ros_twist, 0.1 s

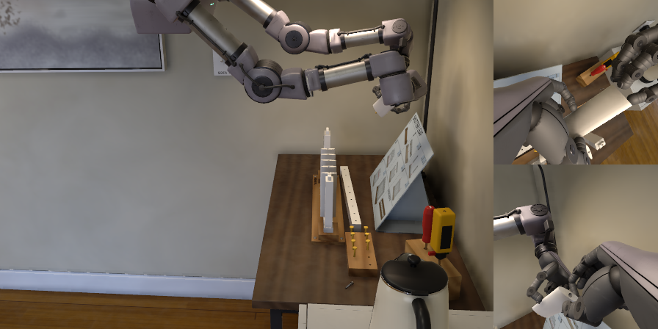R 613 6 451, -27 78 -57, 74 55 39, 28, tips 15 25 124, 22 68 125, 5 68 125, -11 40 66, -27 38 60. L 583 77 393, -65 -57 -50, -70 21 68, 25, tips 15 -21 108, 24 -76 110, 5 -45 63, -12 -43 55, -28 -41 51. Base. Camera 500 -1547 853, -19 91 -37, 98 19 -3

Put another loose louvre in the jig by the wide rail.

right_twist: {linear: {x: -0.011, y: 0.029, z: -0.027}, angular: {x: 0.00, y: 0.00, z: 0.00}}
right_gripper: {position: 0.028}
right_thumb: {thumb_x: 0.000, thumb_y: 0.000, thumb_z: 0.000}
right_index: {index_x: 0.000, index_y: 0.000, index_z: 0.000}
right_middle: {middle_x: 0.000, middle_y: 0.000, middle_z: 0.000}
right_ring: {ring_x: 0.000, ring_y: 0.000, ring_z: 0.000}
right_little: {little_x: 0.000, little_y: 0.000, little_z: 0.000}
left_twist: {linear: {x: 0.000, y: 0.000, z: 0.000}, angular: {x: 0.00, y: 0.00, z: 0.00}}
left_gripper: {position: 0.009}
left_thumb: {thumb_x: 0.000, thumb_y: 0.000, thumb_z: 0.000}
left_index: {index_x: 0.000, index_y: 0.000, index_z: 0.000}
left_middle: {middle_x: 0.000, middle_y: 0.000, middle_z: 0.000}
left_ring: {ring_x: 0.000, ring_y: 0.000, ring_z: 0.000}
left_little: {little_x: 0.000, little_y: 0.000, little_z: 0.000}
cmd_vel: {linear: {x: 0.000, y: 0.000}, angular: {z: 0.00}}
